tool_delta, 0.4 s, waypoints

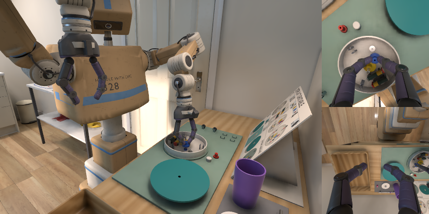R -189 115 422, 0 100 0, 61 0 79, 40, tips 0 -29 146, 0 28 146. L 103 350 609, 7 98 -16, -91 0 -42, 10, tips 0 12 146, 0 -14 147. Base. Camera 410, 0 32 95, 100 -1 0

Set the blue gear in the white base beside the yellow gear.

R500500500500500500501t500500500i500500500 L499500508500500500490t500496499i500506498 B500500500
